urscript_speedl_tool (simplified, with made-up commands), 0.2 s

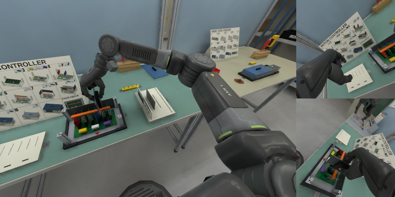R -216 327 337, -1 100 -3, -93 -2 -38, 11, tips 15 33 124, 24 59 126, 7 60 125, -11 42 56, -22 41 51. L -474 232 172, 0 100 -1, 40 -1 -92, 30, tips 15 -15 124, 15 -78 126, 6 -44 74, -10 -40 66, -22 -38 59. Base. Camera 504, 2 70 71, 100 -2 0

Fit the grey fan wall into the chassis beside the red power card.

right: speedl(in_tool([0.009, 0.273, 0.006, 0.04, -0.01, 0.04]), a=5)
right: rq_move(255)
right: set_thumb([0.000, 0.000, 0.000])
right: set_index([0.000, 0.000, 0.000])
right: set_middle([0.000, 0.000, 0.000])
right: set_ring([0.000, 0.000, 0.000])
right: set_little([0.000, 0.000, 0.000])
left: speedl(in_tool([0.000, 0.000, 0.000, 0.00, 0.00, 0.00]), a=5)
left: rq_move(174)
left: set_thumb([0.000, 0.000, 0.000])
left: set_index([0.000, 0.000, 0.000])
left: set_middle([0.000, 0.000, 0.000])
left: set_ring([0.000, 0.000, 0.000])
left: set_little([0.000, 0.000, 0.000])
set_base([0.000, 0.000, 0.00])
